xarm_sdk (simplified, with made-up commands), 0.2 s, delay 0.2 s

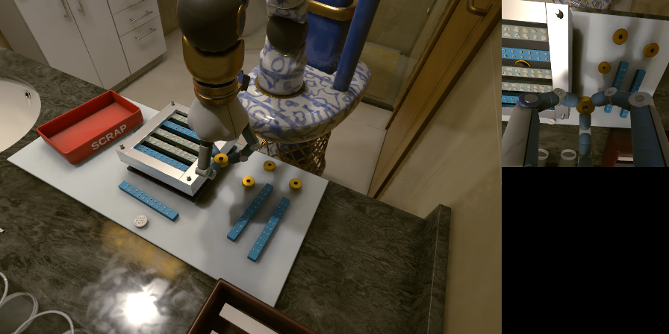R 496 173 97, 0 0 -100, 22 98 0, 21, tips 0 -18 132, 17 9 132, -16 9 132. Camera 722 414 481, -51 -39 -77, -65 76 4
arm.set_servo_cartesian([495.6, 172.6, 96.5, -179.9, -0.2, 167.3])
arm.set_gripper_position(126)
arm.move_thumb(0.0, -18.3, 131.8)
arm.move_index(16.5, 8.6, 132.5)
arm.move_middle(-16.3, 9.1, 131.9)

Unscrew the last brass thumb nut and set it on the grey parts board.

arm.set_servo_cartesian([542.7, 203.8, 88.0, -180.5, 0.0, 118.9])
arm.set_gripper_position(37)
arm.move_thumb(0.0, -14.8, 130.0)
arm.move_index(10.8, 6.1, 129.5)
arm.move_middle(-11.7, 6.7, 129.1)
